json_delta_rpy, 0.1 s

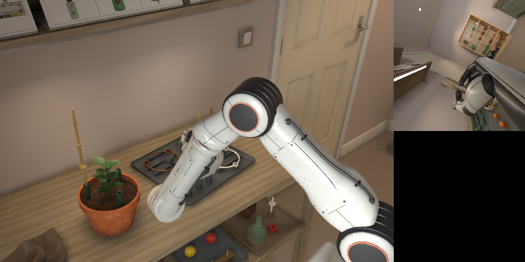R 657 -104 244, 79 -57 22, -58 -81 0, 6, tips 24 46 155, 25 86 157, 9 61 105, -14 57 94, -31 56 85. Camera -91 653 887, 61 -60 -52, -70 -71 1

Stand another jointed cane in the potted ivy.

{"arm": {"position": {"x": 0.5, "y": 0.1, "z": 0.1}, "grip": 0.01, "thumb": {"thumb_x": 0.0, "thumb_y": 1.6, "thumb_z": 0.0}, "index": {"index_x": -0.4, "index_y": -2.2, "index_z": 0.1}}}
